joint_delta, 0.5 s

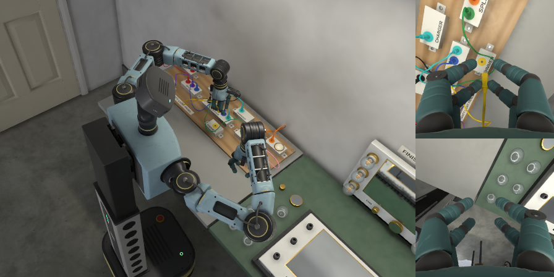R joints 100 71 -67 133 115 -111 122, 317 -237 301, 0 0 -100, 58 -82 0, 31, tips 19 -24 131, 19 24 131, -19 24 131, -19 -24 131. L joints 92 44 -87 103 93 -86 90, 485 138 186, 6 -12 -99, -85 -52 1, 22, tips 19 19 131, 19 -19 131, -19 -11 129, -19 11 129. Torso joints 685. Base. Camera -298 -793 1500, 38 49 -79, 84 -54 7

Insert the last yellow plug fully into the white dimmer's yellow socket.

Ri500500500m500500500r500500500 L514337446298518352580501t500500500i500500500m500516492r500484492 B500500500
